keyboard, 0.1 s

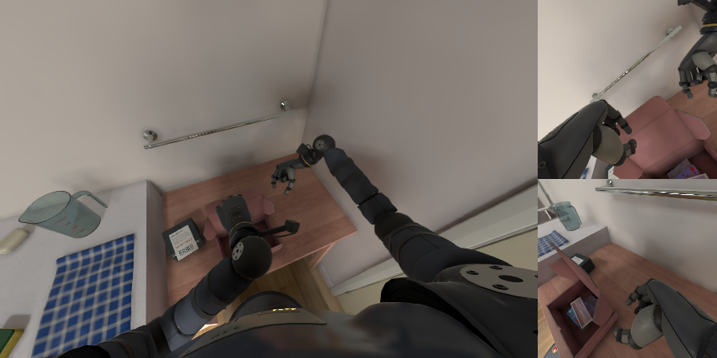R 44 563 396, -26 77 -58, -73 23 64, 27, tips 15 18 125, 15 75 125, 7 44 74, -10 40 66, -22 39 59. L -90 485 253, -17 92 35, 38 39 -84, 3, tips 15 -33 122, 16 -58 124, 6 -44 72, -10 -40 64, -21 -39 58. Base. Head -10 52. Camera 762, 0 79 62, 100 0 0

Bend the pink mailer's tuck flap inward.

R> x1 L> a7 r9 w15 k2 l1 z11 middle 0 0 -1
